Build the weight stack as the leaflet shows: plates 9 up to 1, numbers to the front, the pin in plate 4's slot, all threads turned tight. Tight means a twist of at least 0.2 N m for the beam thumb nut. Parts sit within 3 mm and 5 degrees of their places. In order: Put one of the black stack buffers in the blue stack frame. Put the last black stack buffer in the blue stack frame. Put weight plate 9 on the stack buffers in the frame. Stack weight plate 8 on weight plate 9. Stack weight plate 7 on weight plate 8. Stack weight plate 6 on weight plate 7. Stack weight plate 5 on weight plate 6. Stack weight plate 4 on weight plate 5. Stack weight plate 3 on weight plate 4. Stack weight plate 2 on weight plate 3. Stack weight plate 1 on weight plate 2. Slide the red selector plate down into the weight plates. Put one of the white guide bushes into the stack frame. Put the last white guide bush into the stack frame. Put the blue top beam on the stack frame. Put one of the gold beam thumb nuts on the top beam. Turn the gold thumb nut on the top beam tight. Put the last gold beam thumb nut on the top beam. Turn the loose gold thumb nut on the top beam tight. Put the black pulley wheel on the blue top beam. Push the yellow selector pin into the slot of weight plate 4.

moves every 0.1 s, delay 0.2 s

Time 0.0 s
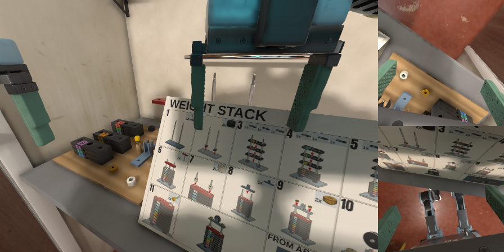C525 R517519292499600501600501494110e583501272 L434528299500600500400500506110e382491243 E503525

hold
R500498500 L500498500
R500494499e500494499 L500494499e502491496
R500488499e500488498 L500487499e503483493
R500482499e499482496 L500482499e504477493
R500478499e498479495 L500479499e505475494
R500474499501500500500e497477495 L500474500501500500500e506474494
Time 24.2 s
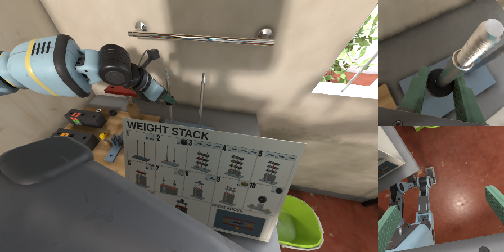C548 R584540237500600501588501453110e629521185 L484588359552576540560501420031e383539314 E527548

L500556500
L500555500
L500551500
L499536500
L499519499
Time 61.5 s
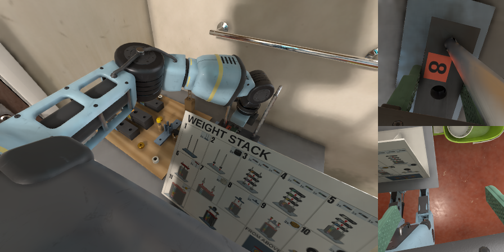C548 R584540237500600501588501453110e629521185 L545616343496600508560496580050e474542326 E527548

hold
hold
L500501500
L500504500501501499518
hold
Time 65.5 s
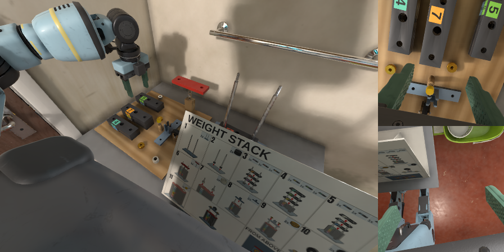C548 R584540237500600501588501453110e629521185 L444590375494600504557500582068e393533320 E527548

L480535506e492512495
L490523503e496508498
L497510501e499501499
hold
L501498500
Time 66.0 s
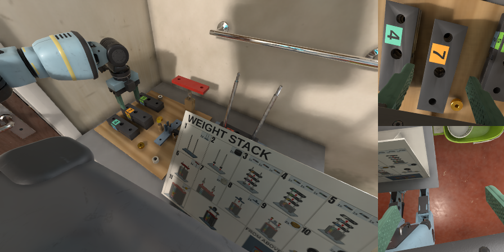C548 R584540237500600501588501453110e629521185 L436603377493600504557500582068e388538318 E527548

hold
hold
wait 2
L500499501
hold
hold
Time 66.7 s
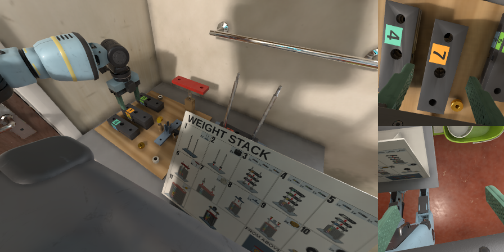C548 R584540237500600501588501453110e629521185 L436603378494600504557500582068e389538318 E527548

hold
L501515500
L501530501
L500535501
L499530501500500499500
L499518500
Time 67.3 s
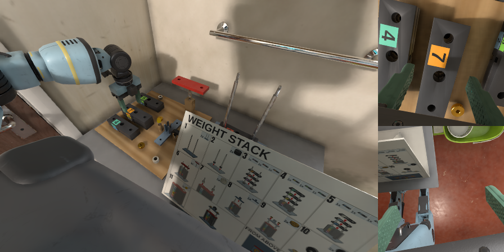C548 R584540237500600501588501453110e629521185 L436611378493600504557500582068e390541320 E527548

L500506500
hold
hold
L500500500500500500460
L500500500500500500460
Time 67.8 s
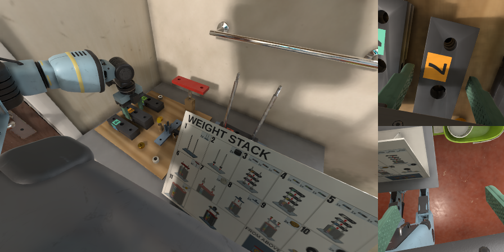C548 R584540237500600501588501453110e629521185 L436618378494600504557500582068e390543320 E527548

L500500500500500500460
L500499500500500500460
L500497500500500500490
L500485500500500500490
L501470500500500500490
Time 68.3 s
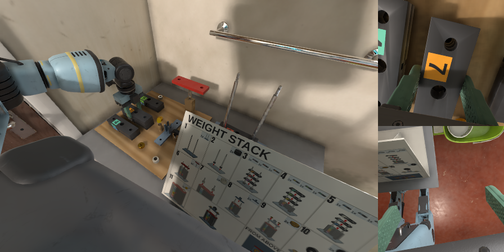C548 R584540237500600501588501453110e629521185 L436618378494600504557500582050e390543320 E527548

L509456498
L517449494e502485501
L528448491501501500500e508481504
L538450489e513481507
L544452488501501499500e520480510
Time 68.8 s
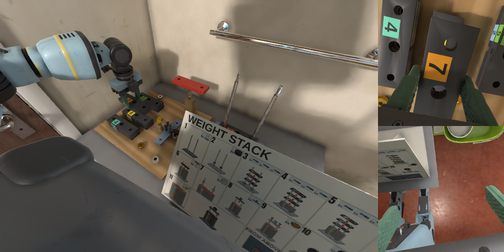C548 R584539237500600501588501453110e629521185 L442597375494600504558500582050e391536319 E527548

L546456486e524481511
L547455486501501499500e527478511
L548458485e530480511
L549457485501501499500e532478509
L548460485501501499500e535478508
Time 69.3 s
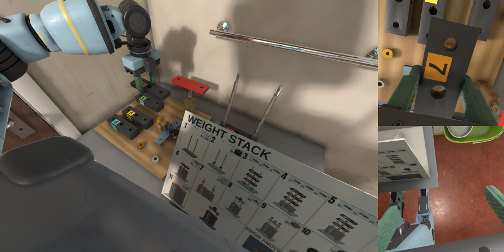C548 R584540237500600501588501453110e629521185 L467574368495600506559498581050e404526325 E527548

L548460485e537478506
L549460484501501499500e540477504
L551465484501501499500e543479502
L553469483501501499500e546481500
L555474483e549482497
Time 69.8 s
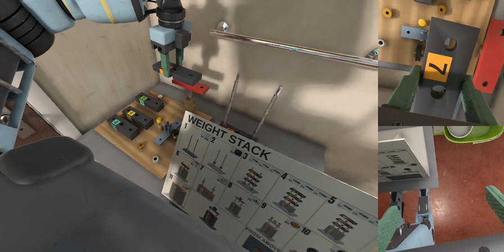C548 R584540237500600501588501453110e629521185 L496553359496600507560496580050e425514328 E527548

L557478482e552486495
L558485481e553490492
L559492481e555494489
L559497482e556498486
L557502482501500499500e554502484
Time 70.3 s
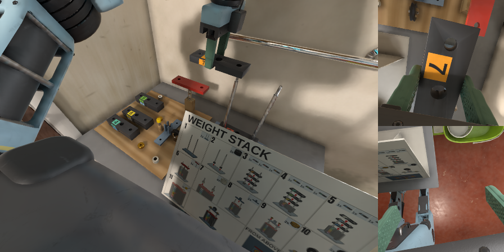C548 R584540237500600501588501453110e629521185 L528546349496600507560497580050e454508324 E527548

L545508486e542507487
L529511491e528506491
L513507497e513504496
Le503501499
hold
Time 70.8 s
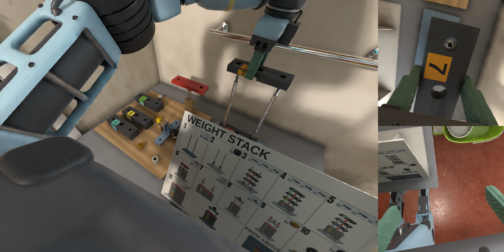C548 R584540237500600501588501453110e629521185 L545551343496600508560496580050e474511318 E527548

L499497499
hold
L501497499
L501499500500501499500
L501505500
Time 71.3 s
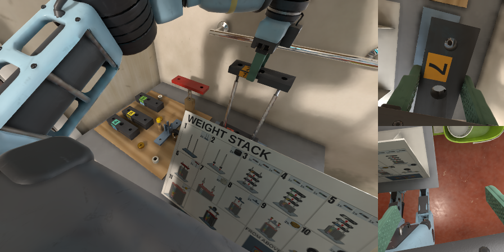C548 R584540237500600501588501453110e629521185 L545551343497600508560495580050e474511318 E527548

L500512500
L500515499
L500516499
L500516499e498506504
L500519499e498506504
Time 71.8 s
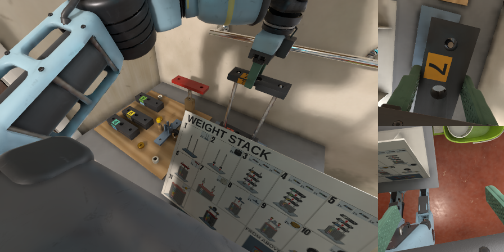C548 R584540237500600501588501453110e629521185 L546560343497600508561495579050e473514321 E527548

L500529499e497511506
L499542500e496521510
L499548500e496523509
L500550499e499522507
L500550499e501525506
